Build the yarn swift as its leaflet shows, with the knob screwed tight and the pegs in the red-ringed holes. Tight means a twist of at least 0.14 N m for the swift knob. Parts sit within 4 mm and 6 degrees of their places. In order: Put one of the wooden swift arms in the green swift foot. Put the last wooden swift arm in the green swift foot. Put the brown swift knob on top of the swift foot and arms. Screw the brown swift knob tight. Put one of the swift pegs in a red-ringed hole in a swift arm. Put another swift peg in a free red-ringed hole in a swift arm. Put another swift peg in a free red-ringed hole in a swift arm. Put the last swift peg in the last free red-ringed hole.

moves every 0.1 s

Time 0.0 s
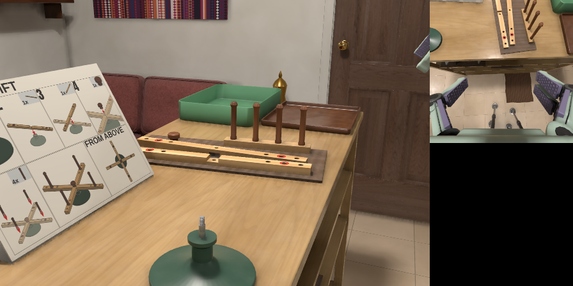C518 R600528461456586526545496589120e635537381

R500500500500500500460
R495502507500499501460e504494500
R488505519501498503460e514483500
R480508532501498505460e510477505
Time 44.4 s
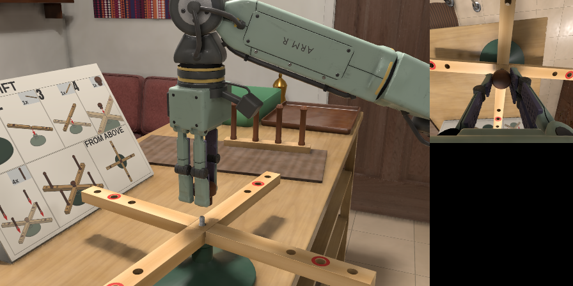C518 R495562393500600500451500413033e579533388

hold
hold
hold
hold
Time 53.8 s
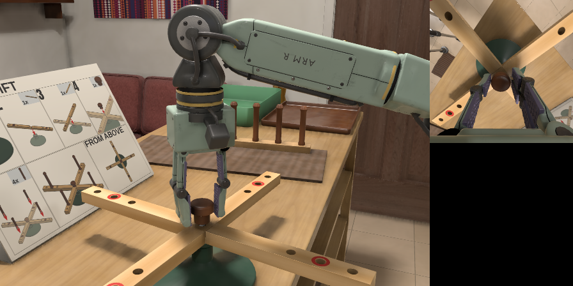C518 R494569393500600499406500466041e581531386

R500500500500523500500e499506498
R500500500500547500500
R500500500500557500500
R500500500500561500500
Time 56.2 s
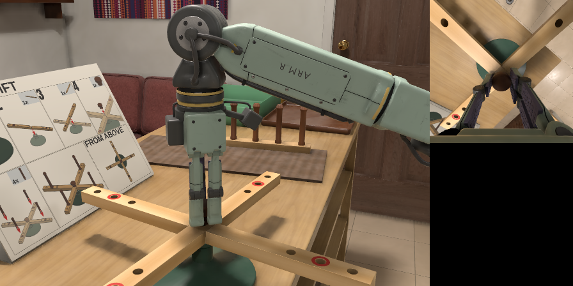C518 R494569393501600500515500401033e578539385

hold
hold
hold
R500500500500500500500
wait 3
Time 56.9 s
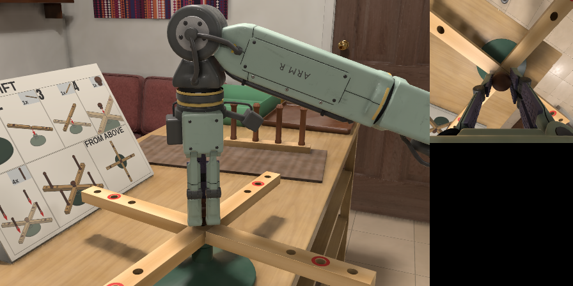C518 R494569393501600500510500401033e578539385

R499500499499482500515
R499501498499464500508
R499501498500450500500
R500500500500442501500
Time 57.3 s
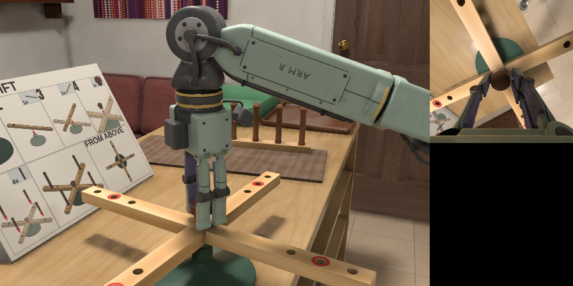C518 R494570393501600500560500420042e578538385

R500499501500439500500
R500499500500439500500
R500500500500437500500
R500501500500438500500
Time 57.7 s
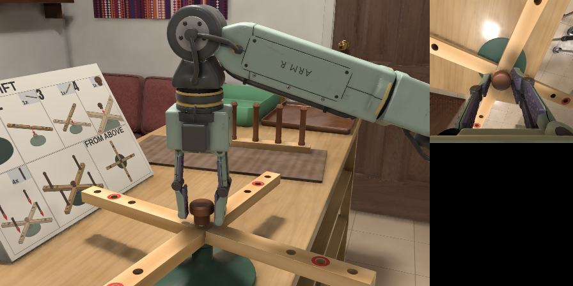C518 R494569393501600500600500495042e579537385

R500500500500438500500
R500500500500438500500
R500500500500438500500
R500500499500440500500
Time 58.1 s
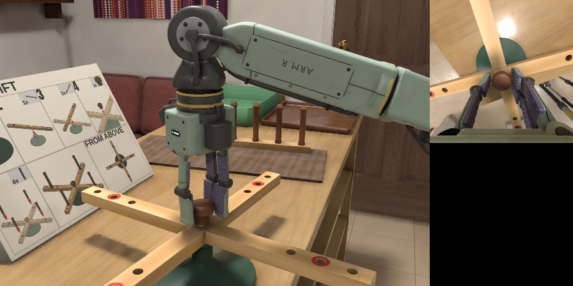C518 R494570393500600501568499573042e580536385

R500500500500438500500
R500500500500438500500
R500500500500438500500
R500500500500438500500
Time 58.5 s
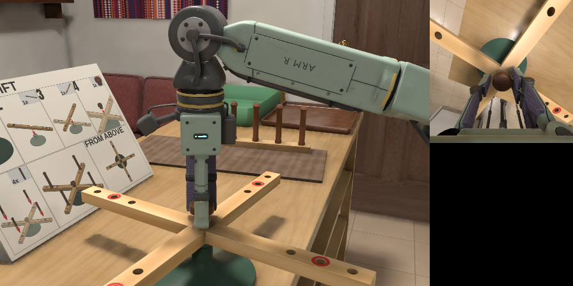C518 R494569393500600501487499599042e581534385

R500499500500438500500
R500500500500438500500
R500500500500438500500
R500500500500437500500e500500500
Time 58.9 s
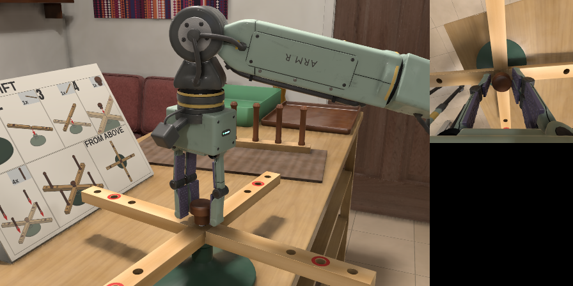C518 R494569393500600500415500552042e581531386

R500499500500438500500e499503499
R500500500500440500500
R500500500500446500500
R500500500500458500486
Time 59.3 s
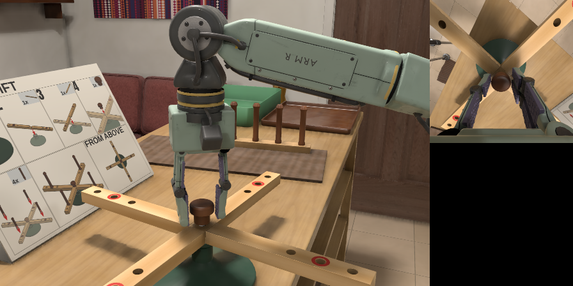C518 R494569393500600500403499475042e581531386

R500500500500491500500
R500500500500523500500
R500501500500547500500
R500501500500557500500
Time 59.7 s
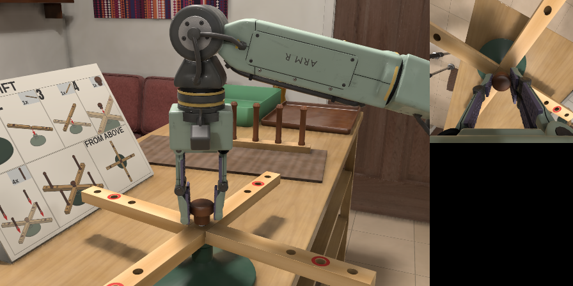C518 R494569393500600500401500511034e581531386

R500501500500561500500
R500501500500562500493
R500501500500563500504
R500501500500561500500
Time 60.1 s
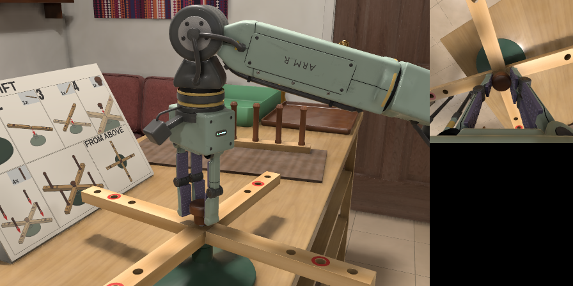C518 R494569393499600500446499584033e581534385

R500501500500561500500
R501501499500561500500
R501501499500562500500
R501501499500563500500
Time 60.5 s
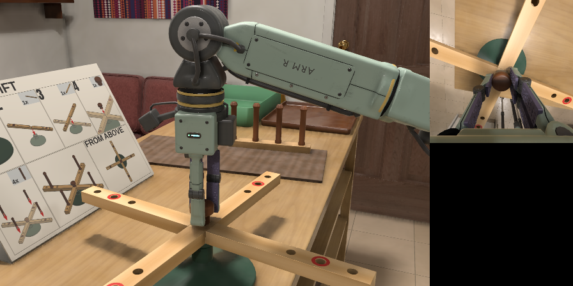C518 R494569393499600501530500595033e580536385

R501501499500561500500
R501501499500561500500
R501501499499562500500
R501501498499562500500
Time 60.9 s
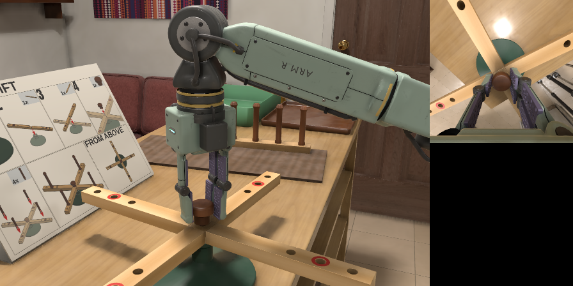C518 R494569393500600501593500538033e579537385

R501501498500561500500
R500501498500561500500
R500501498499561500500
R500501498499562500500
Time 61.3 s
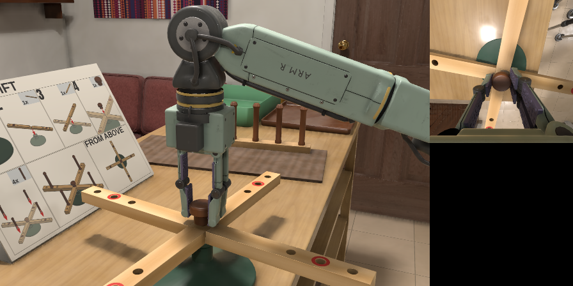C518 R494569393500600500588500453033e579538385

R500501498500562500500e501497501
R500501498500560500500
R500501498499553500500
R499501498499546500500
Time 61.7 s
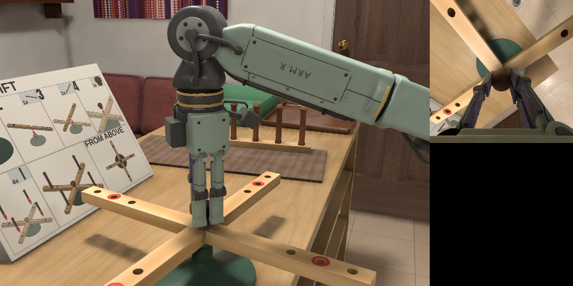C518 R494570393501600500527500404033e579538385

R499501498500528500500
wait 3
R500500500500500500500
hold
hold
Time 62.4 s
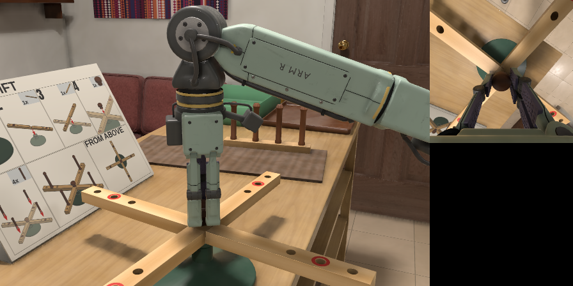C518 R494570393501600500510500401033e578538385

hold
R499501499499482500514
R499501499499464501508
R500500499500449501500
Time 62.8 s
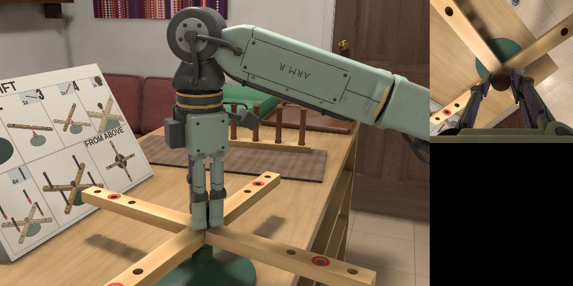C518 R494570393500600499541499409044e579538385

R500499499500443500500
R500500499500438500500
R500501501500439500500
R500500500500438500500
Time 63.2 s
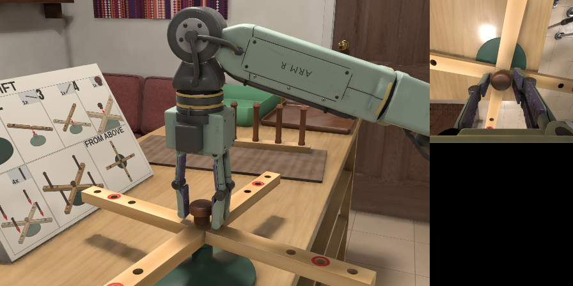C518 R494570393501600500596499472042e579537385

R500499500500438500500
R500500500500438500500
R500500500500438501500
R500500500500439501500
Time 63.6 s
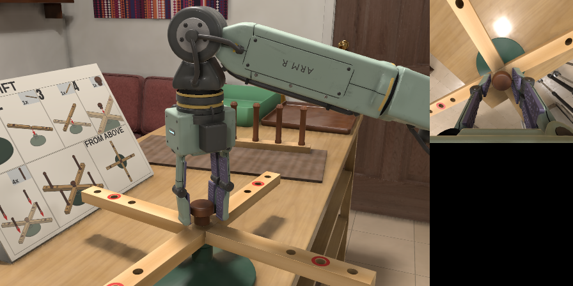C518 R494570393500600500583500556041e580535385

R500500500500437500500
R500500500500438500500
R500500500500438500500
R500500500500438500500
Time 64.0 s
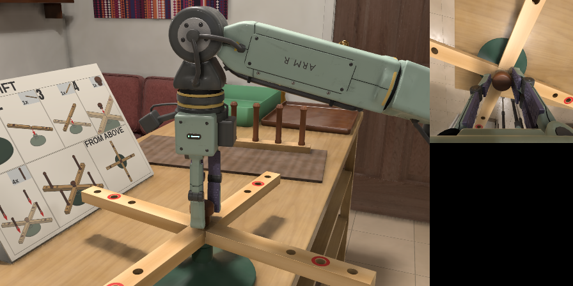C518 R494570393500600500508500600041e581533385

R500500500500438500500
R500500501500439501500
R500500500500439501500e501501498
R500499500500438500500
